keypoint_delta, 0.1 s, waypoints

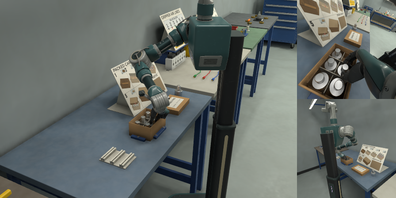R 26 808 1436, -31 93 18, 43 -2 90, 28, tips 15 26 124, 23 69 126, 5 68 125, -10 41 57, -22 42 52. Base. Camera 878, 0 43 90, 100 0 0

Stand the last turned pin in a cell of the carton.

R500470510497500494503500506t500496500i500503500m501504500r500500507l501498506 B500500500
